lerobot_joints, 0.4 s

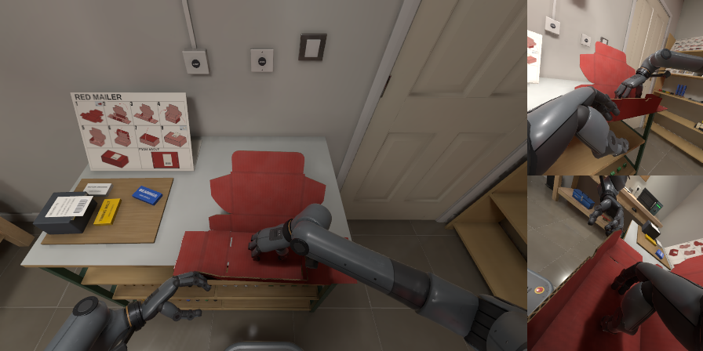R joints 16 38 -56 110 53 -53 -33, 395 -18 819, 0 0 -100, 8 100 0, 53, tips 17 13 124, 27 82 125, 6 83 124, -16 82 121. L joints -37 33 -5 108 119 -54 -56, 271 166 837, -4 -85 -53, -90 26 -34, 46, tips 17 -16 124, 26 -78 125, 6 -78 124, -15 -79 121. Torso joints 765. Base. Head 0 50. Camera 125 0 1516, 65 0 -76, 0 -100 0
{"right_j1.pos": 16.4, "right_j2.pos": 38.1, "right_j3.pos": -55.6, "right_j4.pos": 109.5, "right_j5.pos": 53.5, "right_j6.pos": -53.1, "right_j7.pos": -32.7, "right_grip.pos": 55, "right_thumb_x.pos": 17.5, "right_thumb_y.pos": 12.7, "right_thumb_z.pos": 123.5, "right_index_x.pos": 26.8, "right_index_y.pos": 82.0, "right_index_z.pos": 124.6, "right_middle_x.pos": 5.6, "right_middle_y.pos": 82.8, "right_middle_z.pos": 124.4, "right_ring_x.pos": -15.7, "right_ring_y.pos": 82.1, "right_ring_z.pos": 120.9, "left_j1.pos": -37.3, "left_j2.pos": 32.5, "left_j3.pos": -4.6, "left_j4.pos": 107.8, "left_j5.pos": 118.9, "left_j6.pos": -53.7, "left_j7.pos": -56.3, "left_grip.pos": 48, "left_thumb_x.pos": 17.1, "left_thumb_y.pos": -16.1, "left_thumb_z.pos": 123.7, "left_index_x.pos": 26.4, "left_index_y.pos": -78.1, "left_index_z.pos": 124.6, "left_middle_x.pos": 5.6, "left_middle_y.pos": -78.5, "left_middle_z.pos": 124.3, "left_ring_x.pos": -15.5, "left_ring_y.pos": -79.5, "left_ring_z.pos": 121.0, "t1.pos": 765.5, "forward.pos": 0.0, "left.pos": 0.0, "turn_left.pos": 0.0, "pan.pos": -0.1, "tilt.pos": 49.9}

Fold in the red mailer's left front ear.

{"right_j1.pos": 16.1, "right_j2.pos": 37.9, "right_j3.pos": -55.8, "right_j4.pos": 108.2, "right_j5.pos": 54.0, "right_j6.pos": -52.4, "right_j7.pos": -33.5, "right_grip.pos": 63, "right_thumb_x.pos": 17.4, "right_thumb_y.pos": 7.6, "right_thumb_z.pos": 123.5, "right_index_x.pos": 26.7, "right_index_y.pos": 82.3, "right_index_z.pos": 124.7, "right_middle_x.pos": 5.6, "right_middle_y.pos": 88.3, "right_middle_z.pos": 125.6, "right_ring_x.pos": -15.4, "right_ring_y.pos": 81.7, "right_ring_z.pos": 120.9, "left_j1.pos": -31.2, "left_j2.pos": 32.2, "left_j3.pos": -6.7, "left_j4.pos": 106.0, "left_j5.pos": 116.3, "left_j6.pos": -50.8, "left_j7.pos": -51.4, "left_grip.pos": 50, "left_thumb_x.pos": 16.8, "left_thumb_y.pos": -14.8, "left_thumb_z.pos": 123.8, "left_index_x.pos": 26.4, "left_index_y.pos": -79.3, "left_index_z.pos": 124.7, "left_middle_x.pos": 5.6, "left_middle_y.pos": -79.8, "left_middle_z.pos": 124.6, "left_ring_x.pos": -16.0, "left_ring_y.pos": -79.5, "left_ring_z.pos": 121.0, "t1.pos": 764.8, "forward.pos": -0.1, "left.pos": 0.0, "turn_left.pos": 0.0, "pan.pos": -0.1, "tilt.pos": 49.8}
